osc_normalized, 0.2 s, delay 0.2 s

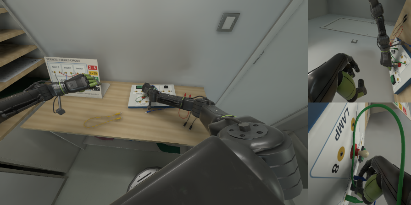R 666 -323 50, 51 -67 -53, 81 58 5, 0, tips 16 36 106, 18 57 108, 6 45 63, -10 43 56, -22 42 52. L 631 19 261, 45 -70 -56, 48 72 -50, 10, tips 18 -29 106, 18 -65 107, 7 -43 74, -10 -40 67, -21 -39 60. Base. Head -29 50. Camera 91 -38 641, 56 -31 -77, -49 -87 0

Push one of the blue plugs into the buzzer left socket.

[0.001, -0.007, -0.028, 0.000, 0.000, 0.000, 1.00, 0.000, 0.000, 0.000, 0.000, 0.000, 0.000, 0.000, 0.006, 0.001, 0.000, 0.000, 0.000, 0.000, 0.000, 0.000, -0.002, 0.002, 0.001, 0.000, 0.000, 0.000, 0.79, 0.000, 0.000, 0.000, 0.000, 0.000, 0.000, 0.000, 0.000, 0.000, 0.000, 0.000, 0.000, 0.000, 0.000, 0.000, 0.000, 0.000, 0.000, 0.000, 0.000]
